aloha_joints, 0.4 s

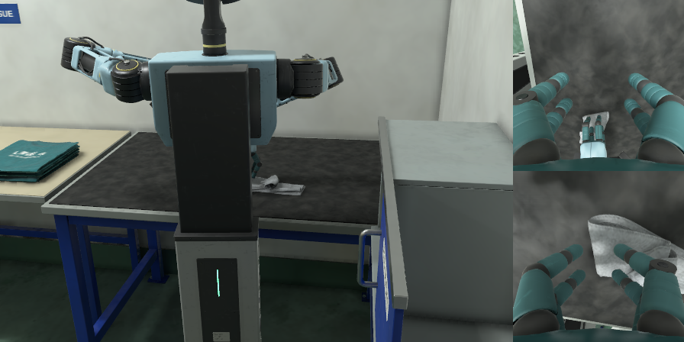R joints 83 22 -115 104 -104 66 -13, 378 -46 858, 0 -1 -100, 17 -99 1, 35, tips 19 -26 131, 19 26 131, -19 26 131, -19 -25 131. L joints 108 52 -117 124 -88 73 69, 388 176 995, 0 0 -100, 100 0 0, 69, tips 19 43 131, 19 -43 131, -19 -43 131, -19 43 131. Torso joints 768. Base. Camera -1339 -157 1562, 93 4 -38, 3 -100 -2
[1.882, 0.915, -2.040, 2.164, -1.535, 1.281, 1.199, 0.62, 0.019, 0.043, 0.131, 0.019, -0.043, 0.131, -0.019, -0.043, 0.131, -0.019, 0.043, 0.131, 1.444, 0.389, -1.999, 1.814, -1.822, 1.152, -0.235, 0.31, 0.019, -0.026, 0.131, 0.019, 0.026, 0.131, -0.019, 0.026, 0.131, -0.019, -0.025, 0.131, 0.768, 0.000, 0.000, 0.000]

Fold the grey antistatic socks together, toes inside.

[1.882, 0.914, -2.039, 2.163, -1.534, 1.281, 1.198, 0.62, 0.019, 0.042, 0.131, 0.019, -0.043, 0.131, -0.019, -0.043, 0.131, -0.019, 0.043, 0.131, 1.415, 0.397, -2.014, 1.777, -1.841, 1.118, -0.256, 0.31, 0.019, -0.026, 0.131, 0.019, 0.026, 0.131, -0.019, 0.026, 0.131, -0.019, -0.026, 0.131, 0.768, 0.000, 0.000, 0.000]
